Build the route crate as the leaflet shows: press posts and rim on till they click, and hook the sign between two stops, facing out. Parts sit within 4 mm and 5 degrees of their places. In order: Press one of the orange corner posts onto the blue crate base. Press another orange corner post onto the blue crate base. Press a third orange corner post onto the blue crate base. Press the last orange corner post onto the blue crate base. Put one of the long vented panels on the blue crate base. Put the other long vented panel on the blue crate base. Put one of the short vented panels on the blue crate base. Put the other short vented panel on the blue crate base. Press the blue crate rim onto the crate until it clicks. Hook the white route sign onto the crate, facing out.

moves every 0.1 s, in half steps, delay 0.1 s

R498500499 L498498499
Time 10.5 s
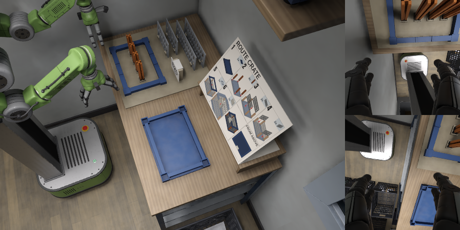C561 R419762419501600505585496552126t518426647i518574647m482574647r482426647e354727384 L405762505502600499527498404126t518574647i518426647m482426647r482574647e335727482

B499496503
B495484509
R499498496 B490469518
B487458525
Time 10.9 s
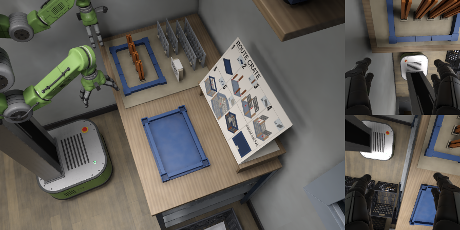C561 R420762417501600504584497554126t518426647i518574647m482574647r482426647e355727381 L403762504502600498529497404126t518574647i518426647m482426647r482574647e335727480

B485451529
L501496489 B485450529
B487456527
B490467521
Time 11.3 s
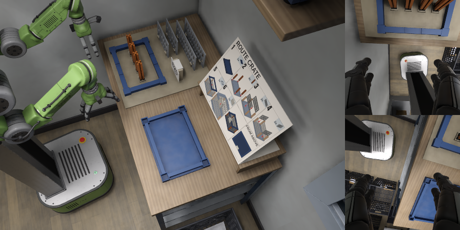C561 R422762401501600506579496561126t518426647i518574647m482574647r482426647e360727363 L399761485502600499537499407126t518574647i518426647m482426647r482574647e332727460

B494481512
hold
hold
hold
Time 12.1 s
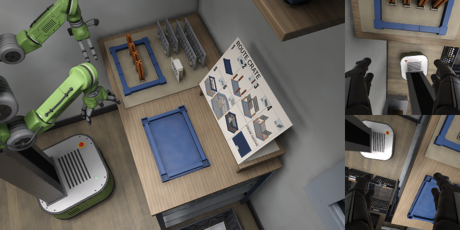C561 R423762399500600505577497563126t518426647i518574647m482574647r482426647e364727355 L397762482502600499540498408126t518574647i518426647m482426647r482574647e332727451

hold
hold
R504496507498490494500t500502500i500498500m500498500r500502500 L500496506511500496500t500498500i500502500m500502500r500498500
R514490510498478486500t500508500i500492500m500492500r500508500e507516502 L505488511525498494500t500492500i500508500m500508500r500492500e494508495
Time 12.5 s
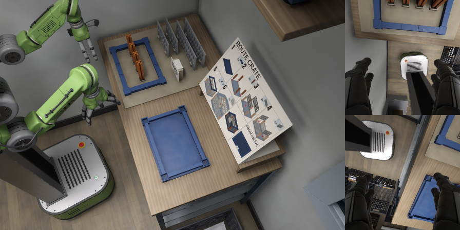C561 R424762398501600505577496564126t518426647i518574647m482574647r482426647e364727355 L397762482503600500540499408126t518574647i518426647m482426647r482574647e332727450

R527484515496462474500t500512500i500488500m500488500r500512500 L511480515543496489500t500488500i500512500m500512500r500488500
R537480518493448462500t500511500i500489500m500489500r500511500 L517470520557494482500t500489500i500511500m500511500r500489500
R543474524489440457500t500508499i500490499m500490499r500511499 L517462522562492477500t500492500i500511500m500511500r500489500
R544474528487442456500t500505500i500489500m500489500r500511500 L518460524560490471500t500494500i500511500m500511500r500489500
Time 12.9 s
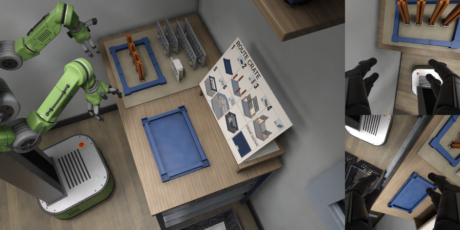C561 R430759402517598504556487582108t518438647i518562647m482562647r482438647e365731356 L400758487510595529543522412108t518562647i518438647m482438647r482562647e328732447

R544474528487446456500t500505500i500489500m500489500r500511500 L518462524555492468500t500495500i500511500m500511500r500489500
R544474526485448457500t500506500i500488500m500488500r500512500 L517466522551494468500t500495500i500511500m500511500r500489500
R544476526482452455500t500507500i500489500m500489500r500511500 L515470521546496467500t500493500i500511500m500511500r500489500
R542476527482456453500t500508500i500489500m500489500r500511500 L514472519544498468500t500492500i500511500m500511500r500489500
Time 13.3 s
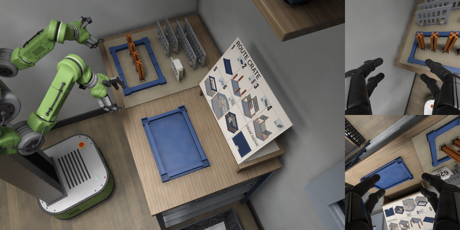C561 R442752409549587508507487599084t518447647i518547647m482547647r482454647e366736356 L405748493528567568557545432085t518554647i518453647m482453647r482547647e322741445

R540476528482460453500t500509500i500495500m500495500r500505500e487512483 L513474517543500468500t500491500i500505500m500505500r500496500e458518500
R538478528482462453500t500509500i500495500m500495500r500505500 L514476512541502469500t500491500i500505500m500505500r500495500
R536480529480464454500t500509500 L514480510539506469500t500491500
R534480529477466453500t500501500i500493499m500493499r500507499 L513480509539510471500t500499500i500508499m500508499r500492499
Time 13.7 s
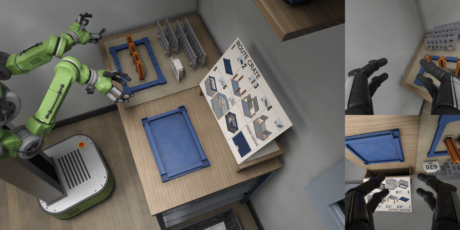C561 R452747415572568514475506597065t518458647i518539647m482539647r482462647e364740353 L409741497541536584569549446066t518542647i518461647m482461647r482539647e313746444

R532480530473470452500t500511499i500479496m500479496r500521496 L514482504538514474500t500489498i500522496m500522496r500478496
R530484529470472449500t500501500i500499500m500499500r500501500 L514484498536516474500t500497500i500502500m500502500r500498500
R530488529465472448500t500502500i500506501m500506501r500493501 L513484496535518477500t500499500i500493501m500493501r500507501
R525490528463474447500 L512484492533522479500
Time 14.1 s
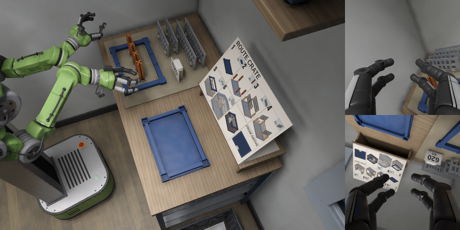C561 R459743421587546520463533587045t518465646i518526645m482526645r482474645e363744351 L412736498552507585573549452044t518534646i518474645m482474645r482526645e305750445

R523492528461476447500 L513486488530524482500
R521494529459476448500r500498500 L512488484529526485500
R521496527457476448500i500501500m500501500 L513488479526528490500
R519498528455476449500 L514490477521530494500
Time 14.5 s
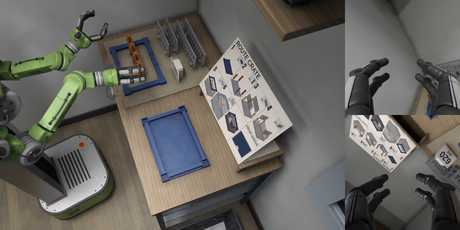C561 R465740429595514529470574561057t518463647i518536647m482536647r482463647e362747350 L416732494567478571570550450058t518537647i518463647m482463647r482537647e299752443

R515500529456478453500 L513494475516532497500
R513500528455478455500 L513496473512532498500
R512502526456478457500 L512498471507532502500
R510504526456478459500 L512500469499532504500
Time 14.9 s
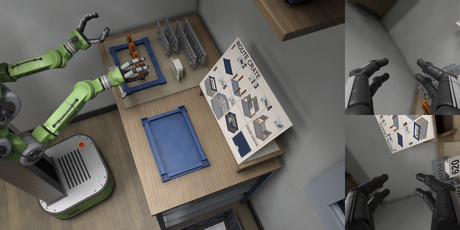C561 R468739436590494544493596528057t518463647i518536647m482536647r482463647e362750351 L420730488581470551558555440059t518537647i518463647m482463647r482537647e295753439

R509504529456476459500 L510506470492532507500
R506506527457476461500 L508510472484532509500
R504508528457476463500 L508512472478530511500
R502510529457474463500 L508512472474530512500
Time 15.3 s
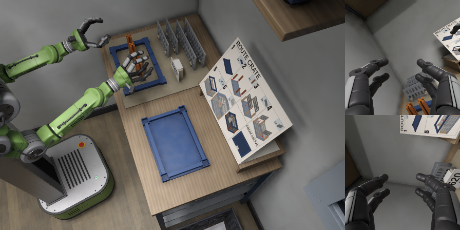C561 R470739442579486560517598500057t518463647i518536647m482536647r482463647e363751354 L422732482591477535542553426059t518537647i518463647m482463647r482537647e293753435

R500514527458474465500 L504512472475528514500
R499516525458472467500 L500512473476524516500e502488487
R497516526462472470500 L499514475479520519500e503490491
R496518526464470471500e531502520 L497518478482516522500
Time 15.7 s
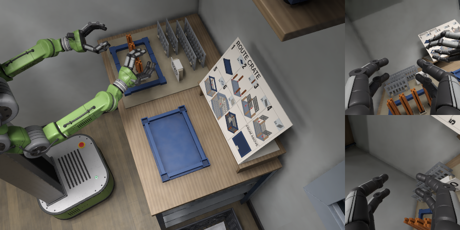C561 R469743450559490580549584474057t518463647i518536647m482536647r482463647e367749358 L424736475598494517518539410059t518537647i518463647m482463647r482537647e293750432

R495522525462468472500 L496522480485512527500
R494526523462468470500 L495526483489508533500
R492526523462466470500 L490528486488506535500
R491528524460464471500 L486530490484504536500
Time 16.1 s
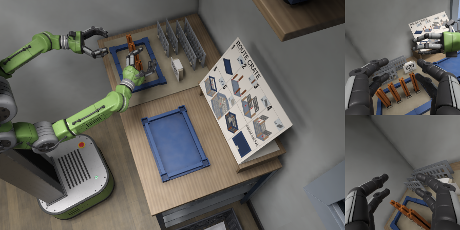C561 R468748456538503592572561468057t518463647i518536647m482536647r482463647e374749362 L423742470598517509503531405059t518537647i518463647m482463647r482537647e294747432

R488528522459460469500 L483530493482500537500
R488530522459458469500 L480532496481496539500
R487532521457458469500 L479532498481492539500
R486532521457454469500 L477532501481490539500e526496517
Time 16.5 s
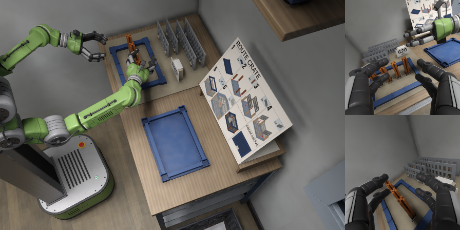C561 R465756462513526596592533478057t518463647i518537647m482536647r482463647e386747367 L419750469589544506497518402059t518537647i518463647m482463647r482537647e296744433

R484532522455450470500 L476532503481486541500e534502521
R483532520453450470500 L475530506481482541500
R481534520451448471500 L473532506483480541500
R482532518453448475500 L472530504487480540500
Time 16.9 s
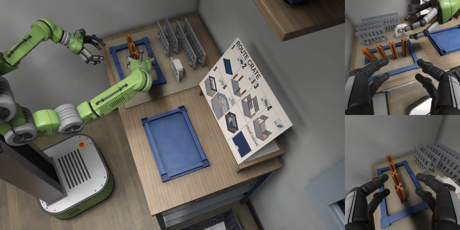C561 R461765466490556582599508507057t518463647i518537647m482537647r482463647e399740375 L414758470571570507506504400059t518537647i518463647m482463647r482537647e302743437

R485522513463460480500 L478520503492484530500
R488512508473472487500 L484512503496488520500
R492506500486486494500
L497500497499498502500
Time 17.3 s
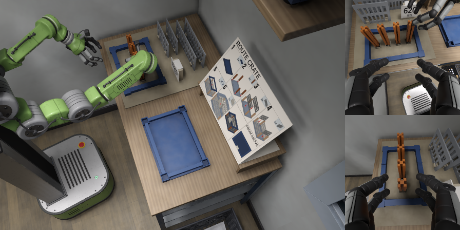C561 R458770468478576561594500533057t518463647i518537647m482537647r482463647e408732386 L409763472555583510516500401059t518537647i518463647m482463647r482537647e307740440

R498498499
R498498501500500500500
hold
hold
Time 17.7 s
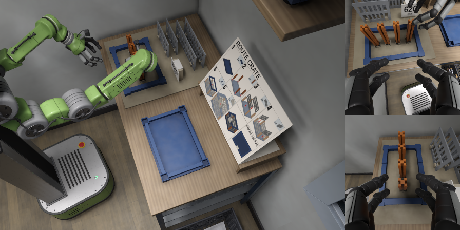C561 R458770468478577560594500534057t518463647i518537647m482537647r482463647e409732386 L409763471555583510517500401059t518537647i518463647m482463647r482537647e308740440

R499516496t500506500i500494500m500494500r500506500
R498536494t500511500i500489500m500489500r500511500
R498546494t500512500i500488500m500488500r500512500
R499544496t500512500i500488500m500488500r500512500
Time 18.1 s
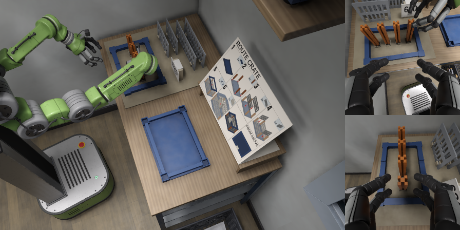C561 R458775468478577560594500534042t518471647i518530647m482530647r482470647e408733386 L409763471555583509517500401059t518537647i518463647m482463647r482537647e308740440

R499534496t500512500i500488500m500488500r500512500
R499522498t500512500i500488500m500488500r500512500
R498512499t500503499i500495499m500495499r500505499
R498506499t500513494i500479491m500481492r500519492
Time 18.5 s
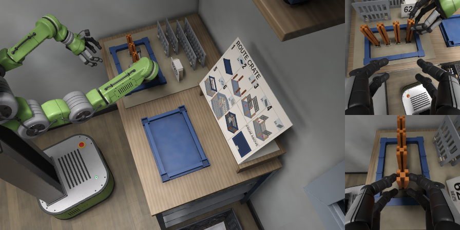C561 R458782467478576561594500534019t519483647i518519648m482516647r482484647e408735386 L409763471555583509517500401059t518537647i518463647m482463647r482537647e308740440

Rt500524486i500465479m500469481r500531481
Rt500530483i500459474m500466477r500534477
Ri500460475m500474482r500526482
Rt500530484i500459474m500473482r500527482
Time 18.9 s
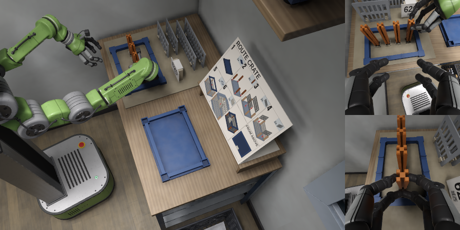C561 R458782467478576561594500534016t519485645i518517646m482505641r482495641e408735386 L409763471555583509517500401059t518537647i518463647m482463647r482537647e308740440

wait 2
R498480499
R500456494498502501500
R516436470500512500500
R533434438500524500500
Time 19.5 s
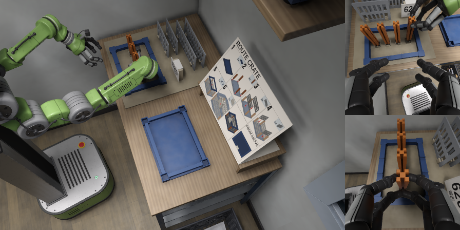C561 R458778467479577560594500533016t519485646i518517646m482505641r482495641e408734385 L409763471555583509517500401059t518537647i518463647m482463647r482537647e308740440

R548456410500532500500
R557484393500540500500
R562500387500544500500e480522450
R564502388500544500500e482520455
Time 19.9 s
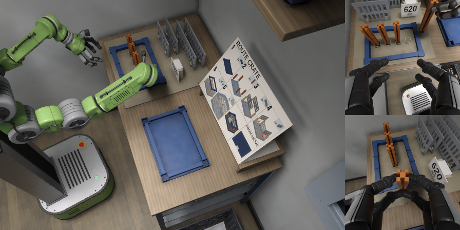C561 R469769449494577564599500510016t519485646i518517646m482505641r482495641e404735376 L409763471555583509517500401059t518537647i518463647m482463647r482537647e308740440

R563502391500544500500e486514460
R563500391499544498500e489510466
R563502391499544498500e493508469
R563502391500544500500e498504473
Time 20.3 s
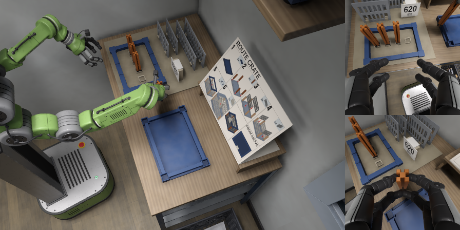C561 R483770425515576563597500477016t519485646i518517646m482505641r482495641e401739367 L409763471555583509517500401059t518537647i518463647m482463647r482537647e308740440

R563500391500544500500e501502475
R563500393498544499500e506502477
R566502394498546499500e509500481
R566502394499546498500e514500479
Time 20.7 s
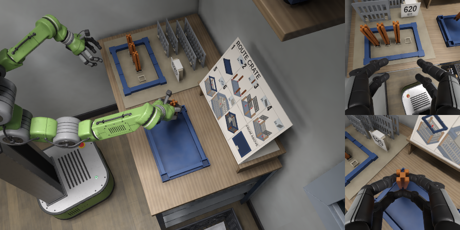C561 R498770402534576555585500448016t519485646i518517646m482505641r482495641e402739361 L409763471555583509517500401059t518537647i518463647m482463647r482537647e308741440

R564500395499546498500e519496480 Le500492500
R564500395499546498500e523494480
R566500396499546498500e530492480 Le500496500
R565502399498544499500
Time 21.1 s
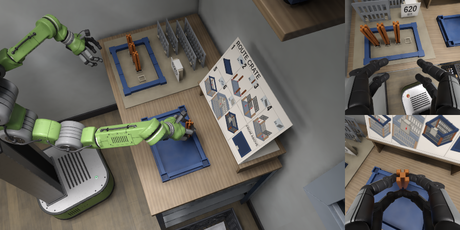C561 R511771381548576543566500425016t519485646i518517646m482505641r482495641e406738357 L409763471555583509517500401059t518537647i518463647m482463647r482537647e308740440

R562506408498540499500
R552514423499534498500
R531522451499524498500
R512524478
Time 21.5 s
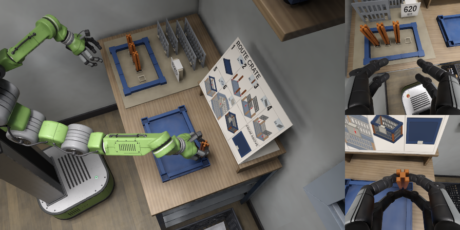C561 R526772360559577527541500409016t519485646i518517646m482505641r482495641e414735353 L409763471555583509517500401059t518537647i518463647m482463647r482537647e308740440

R500516494498504499500
hold
Rt499529484i501458474
hold
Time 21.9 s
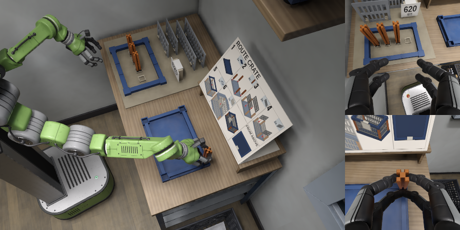C561 R529777355561576521534500406016t519485646i518517646m482505641r482495641e414736352 L409763471555583510517500401059t518537647i518463647m482463647r482537647e308740440

Ri501458474
Ri501458474
hold
R496496501
hold
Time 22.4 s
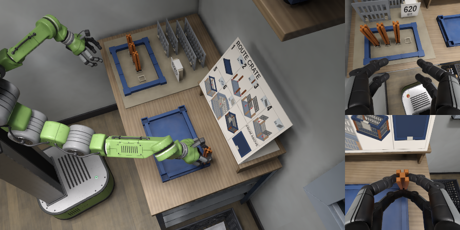C561 R529777355561576521533500406016t518485646i518517646m482505641r482495641e414736352 L409763471555583510517500401059t518537647i518463647m482463647r482537647e308740440

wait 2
R499500498504502499500
R499504498506504498500
R498510501
R498514501
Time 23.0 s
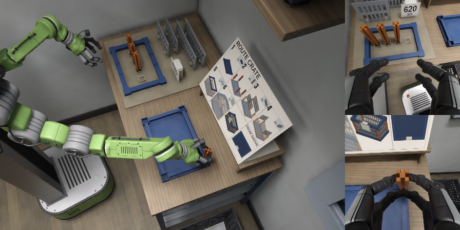C561 R529777355561576522533501405016t518485646i518517646m482505641r482495641e414736352 L409763471555583509517500401059t518537647i518463647m482463647r482537647e308740440

R498518501
R498520501
R496524501
R496526501
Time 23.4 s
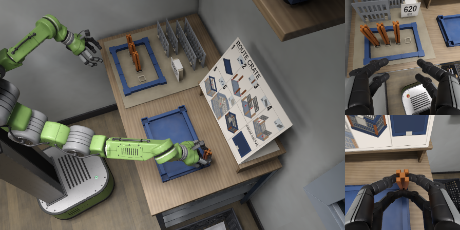C561 R529782355562575522532502405016t518485646i518517646m482505641r482495641e414737352 L409763471555583510517500401059t518537647i518463647m482463647r482537647e308740440

R494530500
R494536500
R494536500
R498532501
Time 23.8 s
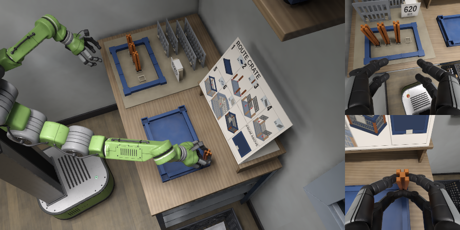C561 R529783355564574522532501405016t518485645i518517645m482505641r482495641e413738352 L408763471556583509517500401059t518537647i518463647m482463647r482537647e308740440

R498518501
R496502501
R498492501
R498482501
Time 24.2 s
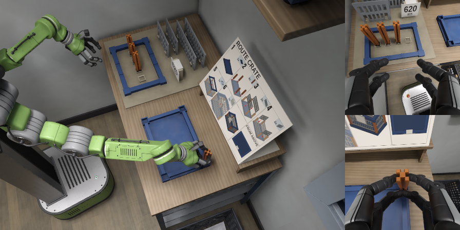C561 R529783355563574522532501405016t518485645i518517646m482505641r482495641e413738352 L409763471555583509517500401059t518537647i518463647m482463647r482537647e308740440

R496482501
hold
R496490499
hold
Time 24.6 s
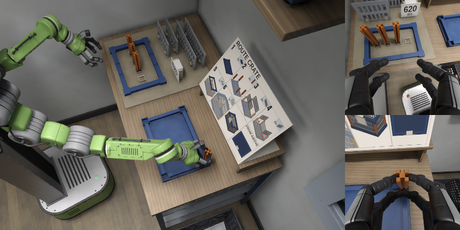C561 R529781355562576522532502405016t518485646i518517646m482505641r482495641e413737352 L410763471555583510517500401059t518537647i518463647m482463647r482537647e308740440

hold
R498502501t501523489i500467483m500479488r500521488
R498508501t500508497i500488496m500492497r500508497
R498506501t500499500i500500501m500501500r500499500
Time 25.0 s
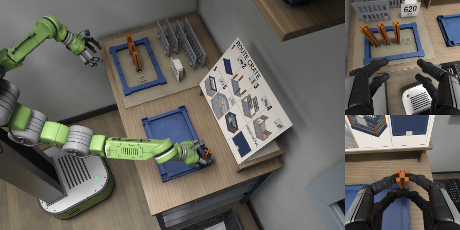C561 R529781355562576522532502405016t518485646i518517646m482505641r482495641e414737352 L409763471555583510517500401059t518537647i518463647m482463647r482537647e308740440

Rt500499500i500501500
Rt500499499i500501499m500501499r500499499
R496496501t500499499i500501499m500501499r500499499
R496478501t500495500i500505499m500508501r500492501
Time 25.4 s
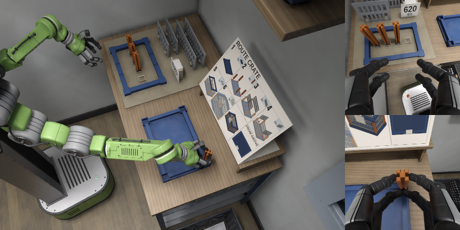C561 R529782355562575522532502405021t518482646i518520647m482507642r482493642e414737352 L409763471555583510517500401059t518537647i518463647m482463647r482537647e308740440

R495456504t500488501i500512500m500517504r500483504
R484432522500492500500t500484501i500517500m500524504r500477504
R470420545500484500500t501487500i500513500m500521503r500479503
R452446575498472501500i500507500m500514501
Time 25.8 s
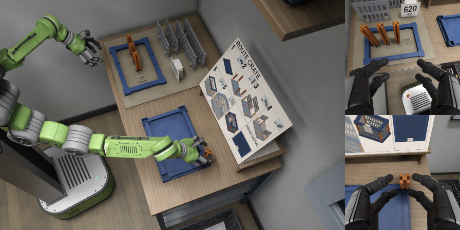C561 R528774357562575523534502406043t518471646i518530646m482522645r482478645e413736353 L409763471555583510517500401059t518537647i518463647m482463647r482537647e308740440

R439480600498462501500t500497500m500507501r500493501
R433498610498460501500m500504501r500496501
R434500612499458502500
R432500613499458502500
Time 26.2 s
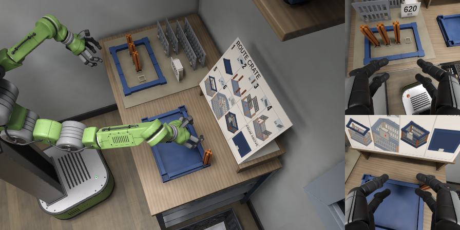C561 R516767377555576536555500417057t518464646i518537646m482536646r482464646e406737357 L409763471555583510517500401059t518537647i518463647m482463647r482537647e308740440

R431500611498458501500
R431500611499458502500
R431500611499458502500
R432500613501456502500
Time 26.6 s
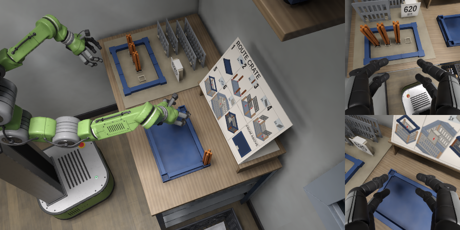C561 R501767401541577549578499437057t518463646i518537646m482537647r482463647e401737362 L409763471555583510517500401059t518537647i518463647m482463647r482537647e308740440

R432500613501456502500
R434498612498458501500
R434498612498458501500
R432500613499458502500
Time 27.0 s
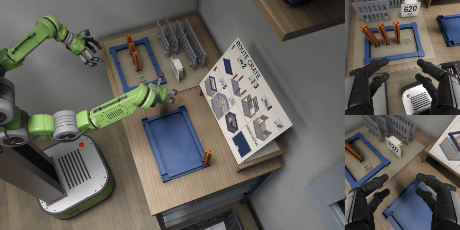C561 R487767425524578558593498464058t518463646i518537646m482537647r482463647e400737368 L409763471555583510517500401059t518537647i518463647m482463647r482537647e308740440

R431500611499458502500
R431500611501458502500
R433498610500458500500
R434498612498458501500
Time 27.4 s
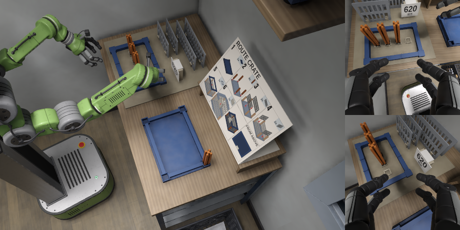C561 R472767450505579561600499494058t518463646i518537646m482537647r482463647e402734376 L409763471555583510517500401059t518537647i518463647m482463647r482537647e308740440

R435500610499460502500
R441504600499464502500
R449506585500468500500
R463510557500478500500
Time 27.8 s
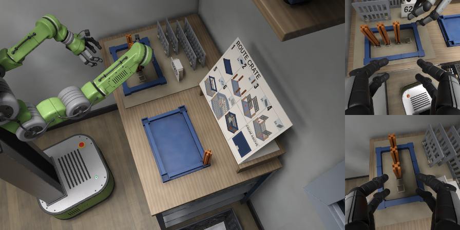C561 R458767473486580558597500523058t518463646i518537646m482537647r482463647e407728389 L409763471555583510517500401059t518537647i518463647m482463647r482537647e308740440

R478514530502488499500
R490510509502496499500
hold
R499498498
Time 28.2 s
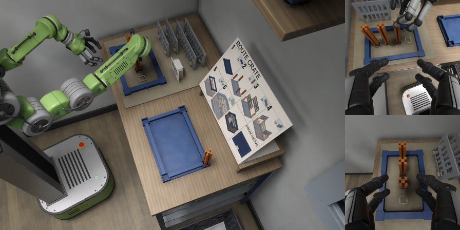C561 R453770482480580556594500534058t518463646i518537646m482537647r482463647e408727395 L409763471555583509517500401059t518537647i518463647m482463647r482537647e308740440

hold
hold
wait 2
R499498496
hold
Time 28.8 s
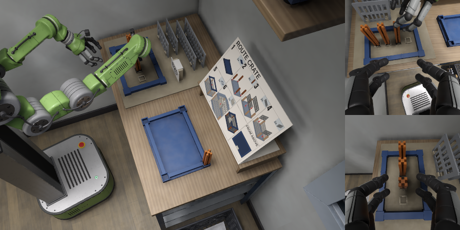C561 R453770482480580557594500534058t518463646i518537646m482537647r482463647e408727395 L409763471555583509517500401059t518537647i518463647m482463647r482537647e308740440

R499500498
hold
hold
R499516496t500505500i500495500m500494500r500506500
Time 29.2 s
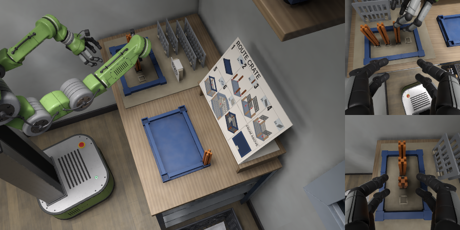C561 R453770482480580557594500534058t518463646i518537646m482537647r482463647e408727395 L409763471555583509517500401059t518537647i518463647m482463647r482537647e308740440

R501534496t500511500i500489500m500489500r500511500
R501544496t500512500i500488500m500488500r500512500
R501542498t500512500i500488500m500487500r500513500
R499534498t500512500i500489500m500487500r500513500
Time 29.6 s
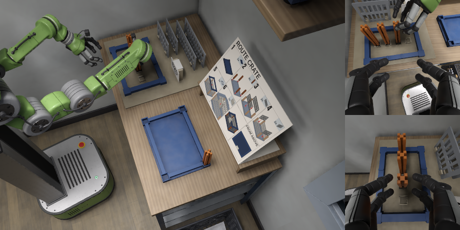C561 R453778481479580556594500534036t518475646i518527646m482526647r482474647e408729394 L409763471555583509517500401059t518537647i518463647m482463647r482537647e308740440

R498522499t500512500i500489500m500487499r500513499
R497512497t500505500i500489500m500494499r500506499
Rt500499500i500501500m500494500r500506500e502516501
Rt500512495i500484493m500485494r500514494
